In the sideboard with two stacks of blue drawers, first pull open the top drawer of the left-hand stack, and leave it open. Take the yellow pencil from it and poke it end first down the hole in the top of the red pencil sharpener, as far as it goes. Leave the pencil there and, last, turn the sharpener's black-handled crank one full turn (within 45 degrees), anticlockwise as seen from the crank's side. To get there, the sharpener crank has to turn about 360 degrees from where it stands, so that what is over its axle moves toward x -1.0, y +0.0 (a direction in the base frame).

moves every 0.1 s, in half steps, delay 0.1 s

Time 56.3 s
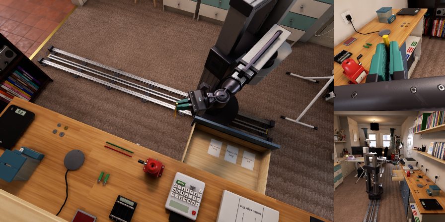C567 R513659324402500481481500598006e578659352

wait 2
R492500483
R483500462
R474500439
R468500428
R462500414
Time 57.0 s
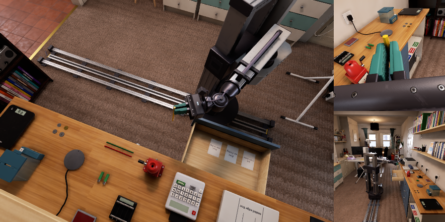C567 R510659317402500481481500598006e575659346

R459500407
R458500403
R458500401500498500500
R456500401
R456500401
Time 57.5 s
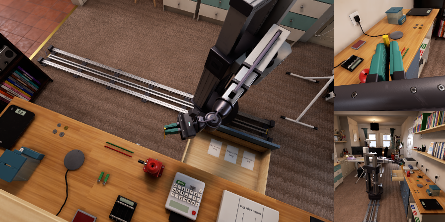C567 R500659295402500481481500598006e563659324

R461500406
R464500412
R468500428
R474500441
R482500458
